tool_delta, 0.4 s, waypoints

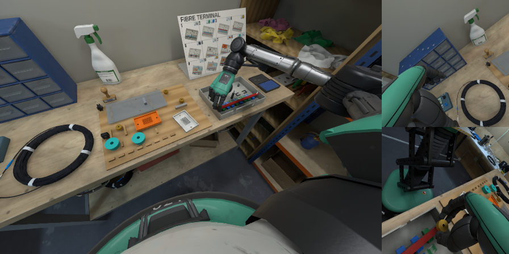R 137 407 409, -1 100 0, -56 0 -83, 22, tips 15 28 124, 24 65 125, 7 65 126, -10 40 66, -21 39 59. L -462 62 133, 1 100 0, 45 0 -89, 96, tips 15 12 123, 21 -106 124, 4 -106 125, -13 -107 122, -28 -104 102. Base. Head -18 52. Camera 1364, 1 82 57, 100 -2 0

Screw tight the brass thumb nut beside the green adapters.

R501501500499500595480t501514496i499493498m499492497r500500497l500500497 L500500500 B500500500
